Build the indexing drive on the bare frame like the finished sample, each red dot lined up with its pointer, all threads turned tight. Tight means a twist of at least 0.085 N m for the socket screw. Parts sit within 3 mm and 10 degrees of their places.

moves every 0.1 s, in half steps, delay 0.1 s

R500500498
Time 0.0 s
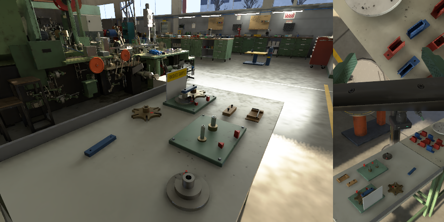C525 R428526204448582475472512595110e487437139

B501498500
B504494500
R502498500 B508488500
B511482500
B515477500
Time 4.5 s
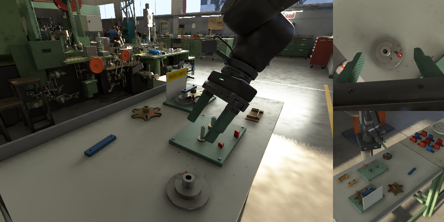C525 R517552331448584484475503597084e570437277

R510550484505500495500
R506528493
R503514497
R500506498
hold
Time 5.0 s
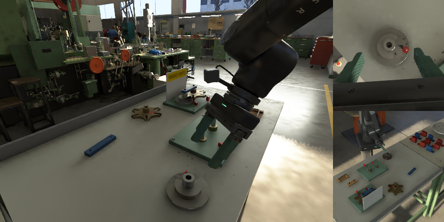C525 R519563328450586487475500597084e567438281

hold
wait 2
R496506499500500500467
R490518498
R479536493
R471550491
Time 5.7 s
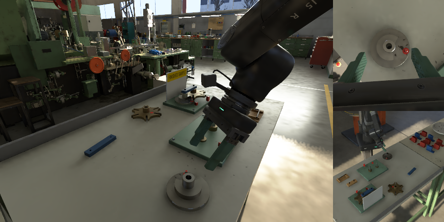C525 R517565328450586487475501597065e565438283

R469556492
R473556493
R483550496
R493542496
R499530498502500500500
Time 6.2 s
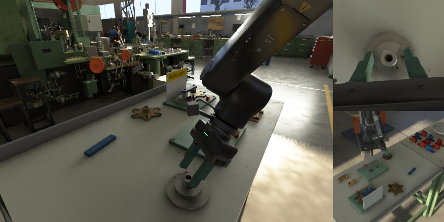C525 R510580326450586487475501597051e554444295

R502520499
hold
hold
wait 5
R500498498500500500460
R500498498500500500460
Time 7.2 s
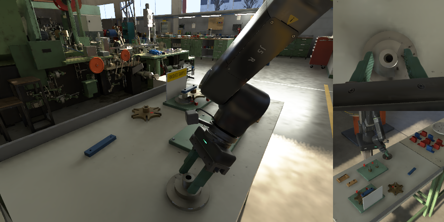C525 R510584326450586487475500597051e552446299

R500500498500500500460
hold
R500500498500500500460
R502498499500500500472
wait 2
R500492498
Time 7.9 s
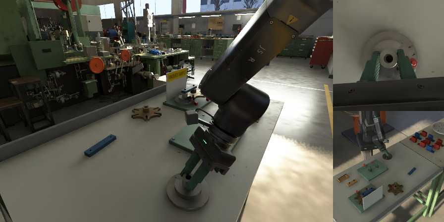C525 R510584326450586487475500597029e552446299

R500480498
R502468499502496500500
R504462501508488502500
R504458501514480501500
R502462500518474500500
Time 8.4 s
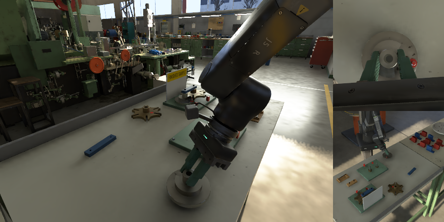C525 R510579326451586487471498596029e554444295

R502470499520470501500
R502474500520468501500
R504474501520468501500
R504472501520468501500
R502472499520468501500
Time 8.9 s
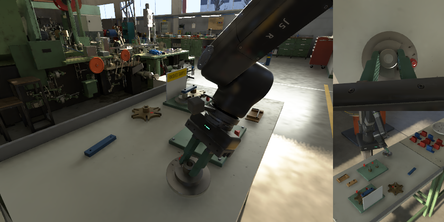C525 R510573326455589490446482582029e558441287

R502472500520468501500
R504474499520468501500
R502472500520468501500
R502472499521470499500
R502472500523470499500
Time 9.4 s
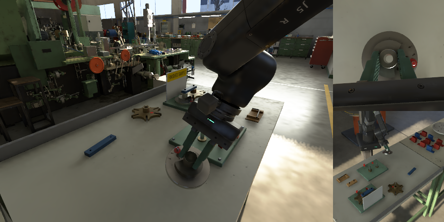C525 R511566326458590494423468555029e562438279

R504472501521468499500
R504472501521468499500
R502472500521468499500
R502472500521468499500
R504472501521468499500
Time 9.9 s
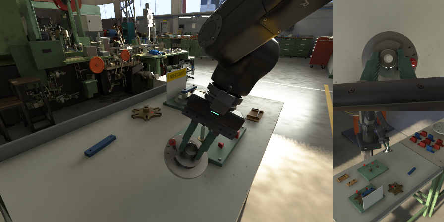C525 R511561327461592499410462523029e566437273

R503474503521468497500
R505476505521470497500
R506480510519470496500
R507484512520468495500
R508486518520468493500
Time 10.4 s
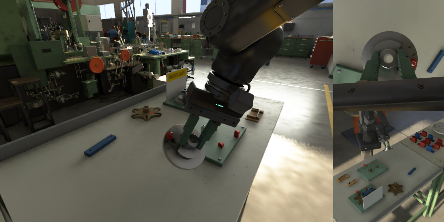C525 R511556328463593504407464492029e569436270

R509488521520470493500
R511490523519470490500
R513492524519468490500
R512492526517468490500
R512494526517468488500
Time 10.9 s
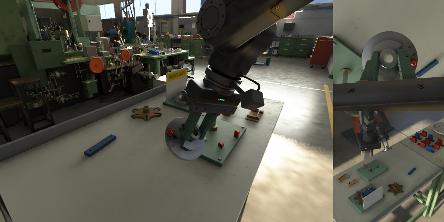C525 R514555334470595510412476459029e568436271

R510494525517468488500
R510492525517468490500
R512492526515470489500
R512492526515470487500
R512492526516468485500
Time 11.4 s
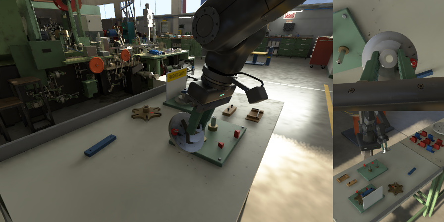C525 R517556342479596516428496431029e565437274

R512492526515468487500
R513492524514468487500
R513492524514468487500
R510492525514468485500
R510492525512468484500
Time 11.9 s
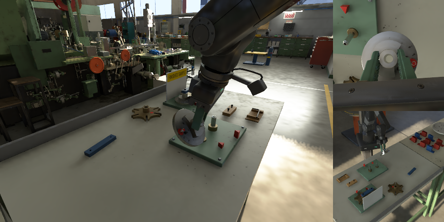C525 R519556349486597522450512414029e563437277

R511492523512468484500
R512492526512468484500
R512492526510468484500
R512492526510468484500
R513490524510468484500
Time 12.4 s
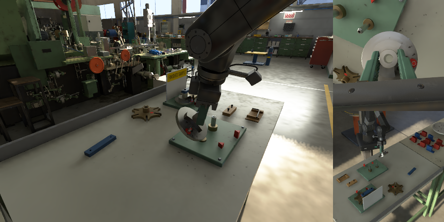C525 R522556356495596528481526405029e561439280

R513492524508470483500
R511492523508470483500
R511492523509468482500
R511490523509468482500
R511492523507470481500
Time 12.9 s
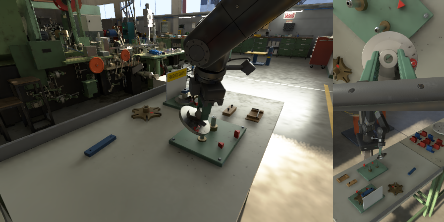C525 R525555363502594534515533407029e558440283

R510492525507470481500
R510492525507468481500
R510490525505468481500
R513490524505470481500
R511492523505470481500
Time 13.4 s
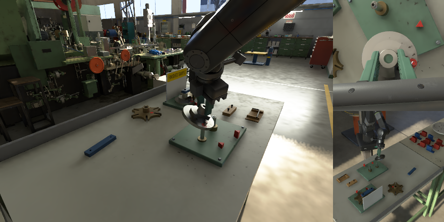C525 R528555371509591540548531418029e556441287

R509494521503470478500
R508496516501470478500
R507502512501470480500
R507508506499470479500
R504512501497472479500
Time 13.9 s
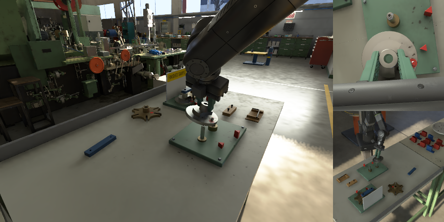C525 R530556377515588545574520436029e554443291

R502512499497474479500
R501510496498476481500
R501506496499480485500
R501504496498486491500
R503500497499492494500
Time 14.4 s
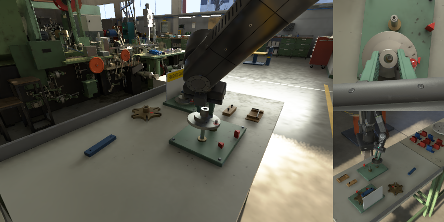C525 R531561377520586547589503455029e550445295

R503496497501496496500
R501494496500498498500
hold
R500492498
hold
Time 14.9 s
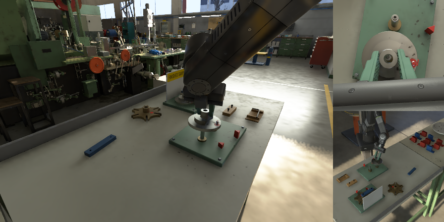C525 R531562377521586547591500459029e550445295

R500496500
R500502502500496500500
R499508504
R500512502
R500512498
R503508497
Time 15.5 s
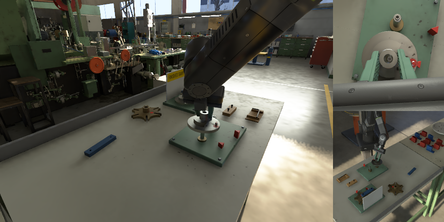C525 R530565379520586547592500461029e549447298

R501502496
hold
hold
hold
R500502498
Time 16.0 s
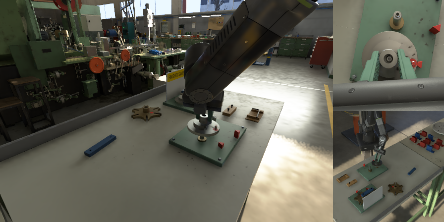C525 R530567378520586547592500460029e548448299

R500512498
R500524498
R501528496
R501528496
R501524496
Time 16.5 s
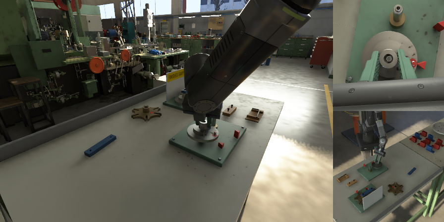C525 R530575378521586547592500460029e544451304

R501514496
R502506499
R502500499
hold
hold
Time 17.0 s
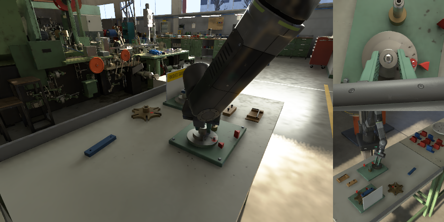C525 R531578378520586547592500460029e543452306

R500500498500500500521
hold
hold
hold
hold
R502500499
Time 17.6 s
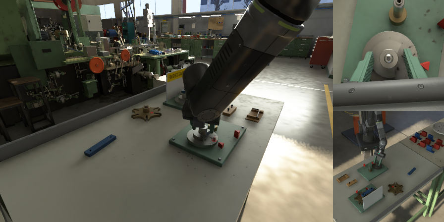C525 R530578378520586547592500460050e543453306

R502492499
R502482499
R500464500502498500520
R495446505504498501500
R478446521504496499500
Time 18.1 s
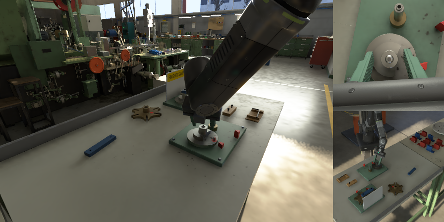C525 R530571379520585548592501461050e546449302

R454462546505492497500
R432482566505490497500
R424494574505490497500
R423496578504490499500
R423496578504490499500
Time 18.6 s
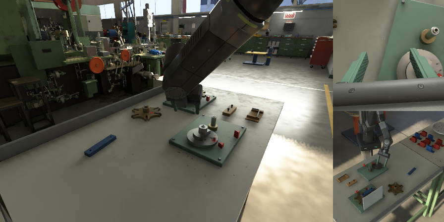C525 R513566396517583553595500469070e538456308

R424498576504492499500
R422498576506492499500
R422496576506492501500
R423496578505492503500
R421498578507490504500
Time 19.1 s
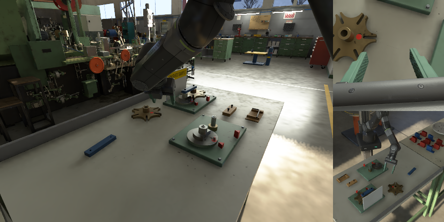C525 R491566417513581557597501476070e526470319

R421500578507490504500
R427506573508492502500
R440518560504492501500
R457528541500492500500
R476532523499494498500
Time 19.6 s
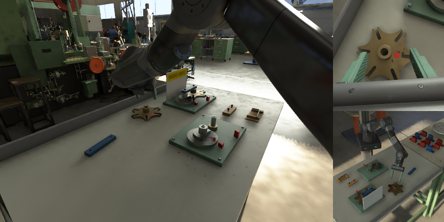C525 R474569434508579560599502483070e518486327

R491530510499496498500
R498522501499498498500
R502510499
hold
hold
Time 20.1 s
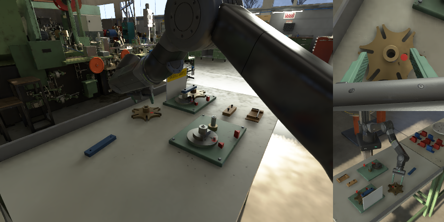C525 R472575436509580560599500486070e514494331

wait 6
R505504503500498500486
R506512508
R509524515
R508532516
R505536512
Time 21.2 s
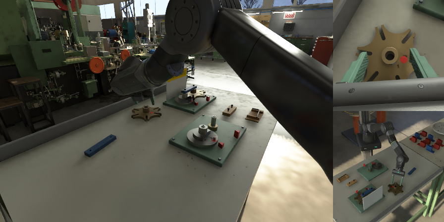C525 R473578438508580560599500486066e515496332

R503534503
R502524499
R502514499
R502506500
hold
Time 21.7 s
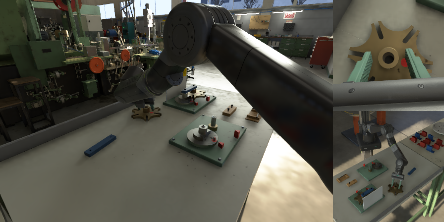C525 R473586439508580560599500486056e514501334

R502498499
hold
R502496499500498500460
R502498499500498500460
R502498499500500500460
R500498498500500500460
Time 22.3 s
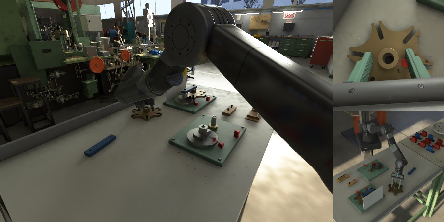C525 R474587440508580560599500487054e514501335

R500498498500500500467
hold
R502496499
R502486499
R502470499
R502436499505502503500
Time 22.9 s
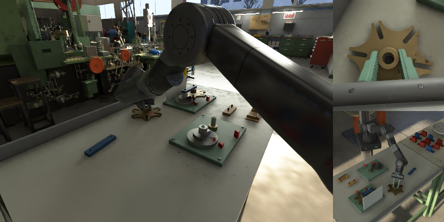C525 R474586439508580559599500487032e514501334

R502406499511504507500
R513392489513504507500
R525400483513504507500
R539416477509504504500
R553438470506506501500
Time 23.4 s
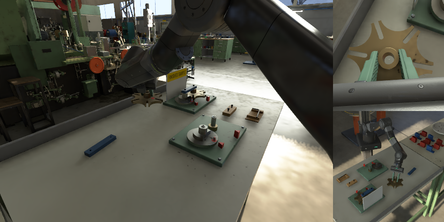C525 R477565438506575565599506484032e519486329

R568456459504508501500
R580470450500508498500
R590482442497508495500
R595490439497508495500
R600494438497508497500
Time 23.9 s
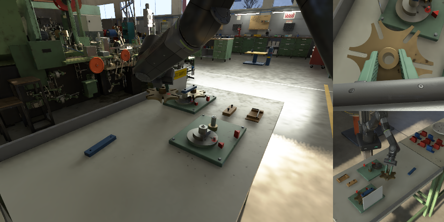C525 R500558424512575565597504477032e533466319

R600494438497508497500
R600492438497510497500
R598494437497510497500
R600494438498512500500
R598494437498512500500
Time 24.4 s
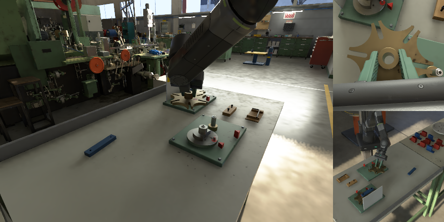C525 R523558409518577561595501470032e544455312

R593500440498512500500
R581508448496510501500
R557518462496508501500
R532524477496506499500
R513520489
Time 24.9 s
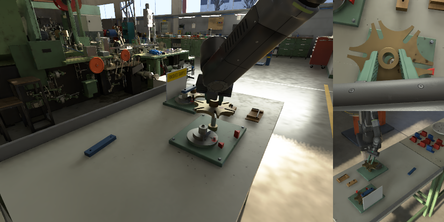C525 R544563397523580556592501461033e554449307

R505510495499502498500
R501500494
hold
hold
hold
R500498498502498500500
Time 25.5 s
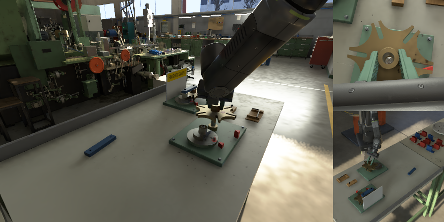C525 R545565396524580555592500460032e553450308

R499506498
R499510496
R499512496
R501514496
R501516496
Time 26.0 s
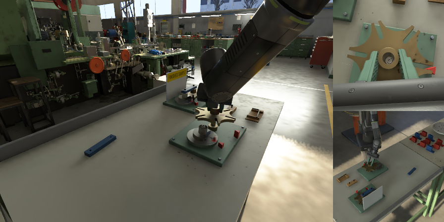C525 R545569396524580555592500461032e552452311

R501512496
R501506496
R501500496
hold
hold
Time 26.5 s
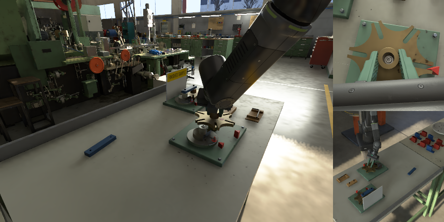C525 R545572396523580555592500461033e552453313

R499498496
R499496496
R499494496
R499488496
R499490496
hold
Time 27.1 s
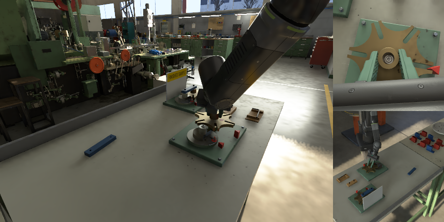C525 R544573396524580555592500461032e552453313

R500496498
R502496499
hold
hold
R501498496
